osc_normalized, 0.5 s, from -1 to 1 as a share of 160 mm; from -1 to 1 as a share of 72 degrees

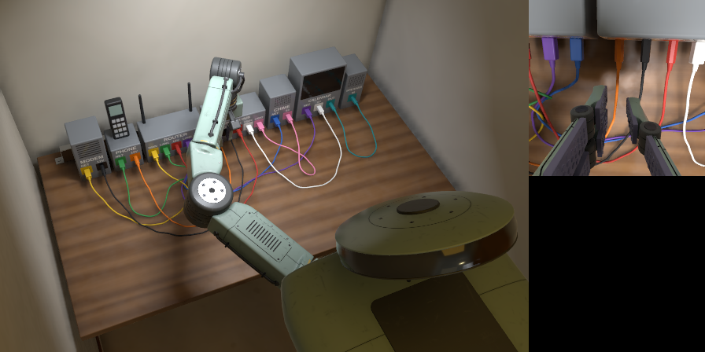R 851 35 914, 5 0 -100, 2 -100 0, 20. Base. Camera -150 410 2123, 54 -28 -79, -39 -92 6

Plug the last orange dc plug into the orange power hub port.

[-0.641, 0.124, 0.311, 0.002, -0.100, -0.016, -0.34, 0.000, 0.000, 0.000]
